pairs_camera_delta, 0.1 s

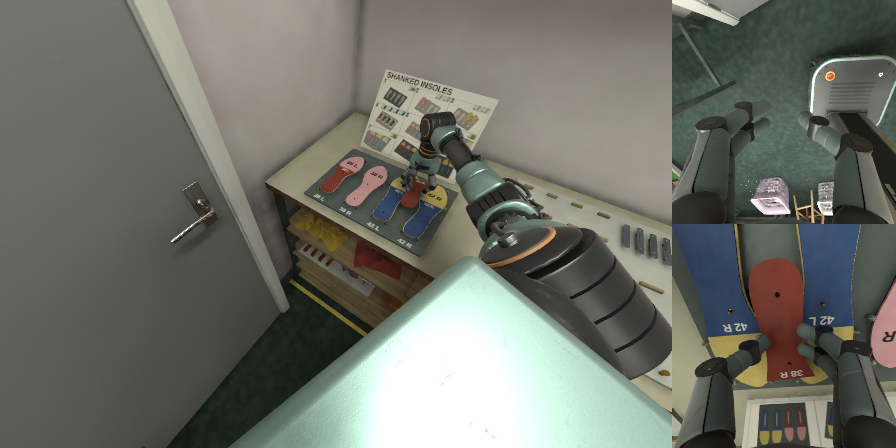R 273 -120 871, 0 62 79, -79 -48 38, 29, tips 0 -24 145, 12 22 146, -12 23 146. L -327 549 508, -9 69 72, 86 -31 40, 30, tips 0 24 145, 12 -23 147, -12 -23 147. Base. Head -36 52. Camera 1512, 0 -61 -79

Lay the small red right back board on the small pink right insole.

R: position x=-54 y=-5 z=+5 rotation rx=+0.1 ry=+0.6 rz=+0.8 grip=-15 thumb thumb_x=+0 thumb_y=+16 thumb_z=-6 index index_x=+0 index_y=-11 index_z=-4 middle middle_x=+0 middle_y=-12 middle_z=-4 | L: position x=+0 y=+0 z=+0 rotation rx=+0.1 ry=+0.0 rz=+0.0 thumb thumb_x=+0 thumb_y=+0 thumb_z=+0 index index_x=+0 index_y=+0 index_z=+0 middle middle_x=+0 middle_y=+0 middle_z=+0 | base forward=+0 left=+0 turn_left=+0.0
